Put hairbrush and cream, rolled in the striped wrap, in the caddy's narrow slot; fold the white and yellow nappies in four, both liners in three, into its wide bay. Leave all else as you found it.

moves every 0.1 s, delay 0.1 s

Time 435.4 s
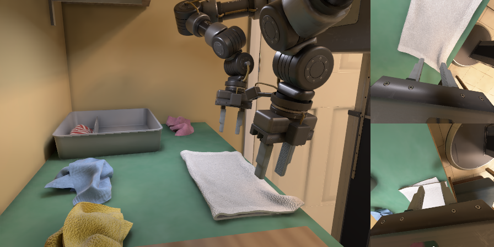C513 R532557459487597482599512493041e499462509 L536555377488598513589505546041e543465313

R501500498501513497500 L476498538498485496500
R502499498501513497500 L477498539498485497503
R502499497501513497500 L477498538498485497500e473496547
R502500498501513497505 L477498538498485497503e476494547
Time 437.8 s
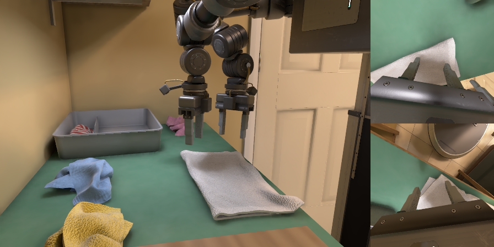C513 R533559455495599491580499440063e499461500 L502556434500600501541499591060e521461382

R500509497499500499500 L489513524500499501503
R500511497 L492514518
R500512498e500507502 L495515511
R500513499 L498516505500500500500
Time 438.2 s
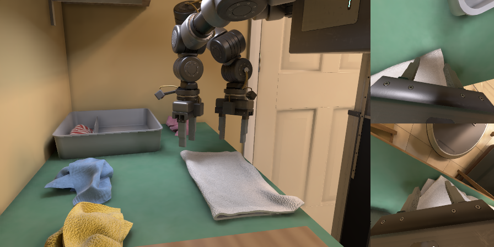C513 R533562454496599490580497440063e499465502 L498561444500600500540500592063e523465395

R500513499 L498516502
R500514499 L498516502
R500514499 L499516502
R499513500 L499514502
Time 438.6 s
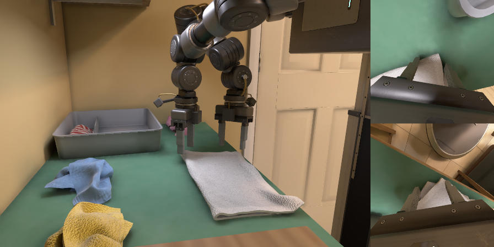C513 R533568453496599490580497440063e500469502 L497567445500600500540500592063e525470399

R500510499 L499511502
R500506499 L499507501500500500497
L500503501500500500509
R500501500
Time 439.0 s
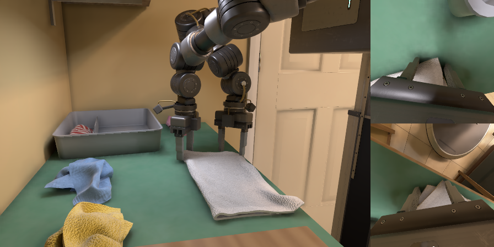C513 R533572453496599490580497440063e501473502 L496572446500600500540500592060e527473402

hold
hold
hold
hold
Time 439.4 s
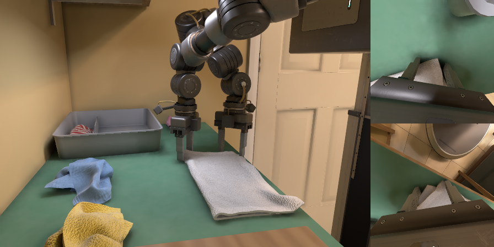C513 R533572453496599490580497440063e501473502 L496572446500600500540500592061e527473402

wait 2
L500501499
R500501500 L500502499
R500502500 L500503500
R500503500 L500504500
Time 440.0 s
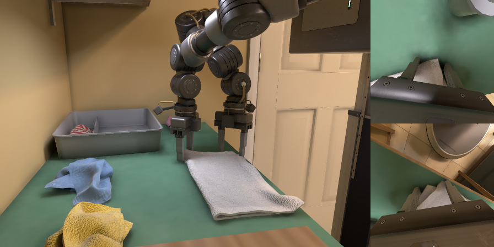C513 R533572453496599490580497440063e501473502 L496572446500600500540500592062e527473402

R500504500
R500504500
R500504500500500499496 L500503500500500500495
R500503500
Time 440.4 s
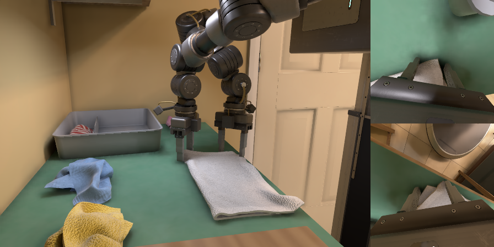C513 R533573453496599490580497440063e501473502 L496573446500600500540500592062e527473403

hold
L501503501
R500503499500500500493 L501503501501500500494
hold
